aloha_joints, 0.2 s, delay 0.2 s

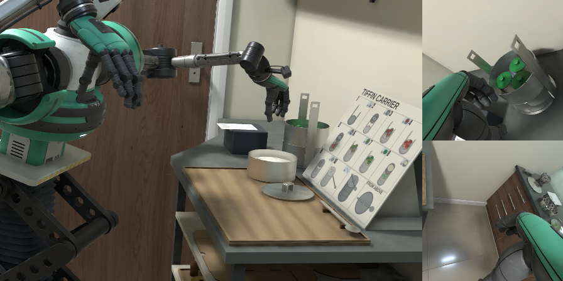R joints 119 100 -56 137 -81 102 -133, 327 -335 311, -1 0 -100, 98 -18 -1, 96, tips 15 -12 123, 21 106 124, 4 106 125, -13 107 122, -28 104 102. L joints 26 82 -6 115 38 -102 81, 467 521 151, 1 19 -98, -39 -90 -18, 38, tips 15 -19 125, 21 -73 125, 4 -72 125, -12 -73 122, -28 -72 109. Torso joints 184. Base. Camera 838 -1458 535, -26 94 -23, 95 29 8
[0.457, 1.425, -0.099, 2.002, 0.661, -1.787, 1.407, 0.40, 0.015, -0.019, 0.125, 0.021, -0.073, 0.125, 0.004, -0.072, 0.125, -0.012, -0.073, 0.122, -0.028, -0.072, 0.109, 2.076, 1.740, -0.976, 2.389, -1.413, 1.785, -2.327, 1.00, 0.015, -0.012, 0.123, 0.021, 0.106, 0.124, 0.004, 0.106, 0.125, -0.013, 0.107, 0.122, -0.028, 0.104, 0.102, 0.184, 0.000, 0.000, 0.000]

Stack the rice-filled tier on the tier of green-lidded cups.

[0.081, 1.331, 0.241, 2.146, 0.532, -1.748, 1.699, 0.29, 0.015, -0.026, 0.124, 0.021, -0.067, 0.125, 0.004, -0.067, 0.125, -0.012, -0.069, 0.122, -0.028, -0.070, 0.109, 2.076, 1.740, -0.976, 2.388, -1.413, 1.786, -2.326, 1.00, 0.015, -0.012, 0.123, 0.021, 0.106, 0.124, 0.004, 0.106, 0.125, -0.013, 0.107, 0.122, -0.028, 0.104, 0.102, 0.184, 0.000, 0.000, 0.000]
